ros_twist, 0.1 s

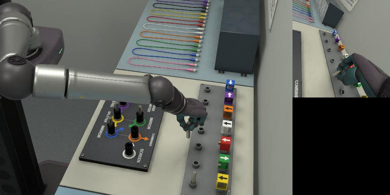R 627 -75 101, 4 4 -100, 70 71 6, 2, tips 15 37 124, 24 57 126, 6 51 125, -10 41 58, -22 40 53. Base. Camera 679 -925 915, -16 75 -64, 98 22 0

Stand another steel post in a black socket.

twist: {linear: {x: -0.224, y: -0.002, z: 0.042}, angular: {x: 0.00, y: 0.00, z: 0.00}}
gripper: {position: 0.000}
thumb: {thumb_x: 0.000, thumb_y: 0.000, thumb_z: 0.000}
index: {index_x: 0.000, index_y: 0.000, index_z: 0.000}
middle: {middle_x: 0.000, middle_y: 0.000, middle_z: 0.000}
ring: {ring_x: 0.000, ring_y: 0.007, ring_z: -0.014}
little: {little_x: 0.000, little_y: 0.000, little_z: 0.000}
cmd_vel: {linear: {x: 0.000, y: 0.000}, angular: {z: 0.00}}
